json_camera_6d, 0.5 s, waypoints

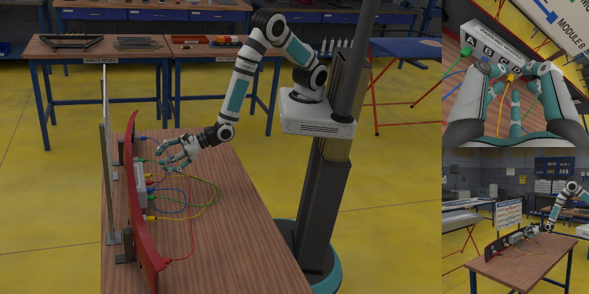R -216 47 1428, -90 43 -2, -13 -24 96, 46, tips 0 -32 147, 29 -9 147, 18 25 147, -17 25 146, -29 -9 146. Base. Camera 910, 7 -87 -50
{"arm": {"position": [-0.216, 0.047, 1.428], "rotation": [-0.405, -0.872, -0.273, -0.134, -0.239, 0.962], "gripper": 0.046, "thumb": [0.000, -0.032, 0.147], "index": [0.029, -0.009, 0.147], "middle": [0.018, 0.025, 0.147], "ring": [-0.017, 0.025, 0.146], "little": [-0.029, -0.009, 0.146]}, "base": [0.000, 0.000, 0.000]}

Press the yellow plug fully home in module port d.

{"arm": {"position": [-0.202, 0.014, 1.403], "rotation": [-0.476, -0.836, -0.273, -0.111, -0.250, 0.962], "gripper": 0.050, "thumb": [0.000, -0.033, 0.147], "index": [0.031, -0.010, 0.147], "middle": [0.019, 0.026, 0.147], "ring": [-0.019, 0.026, 0.146], "little": [-0.031, -0.010, 0.146]}, "base": [0.000, 0.000, 0.000]}
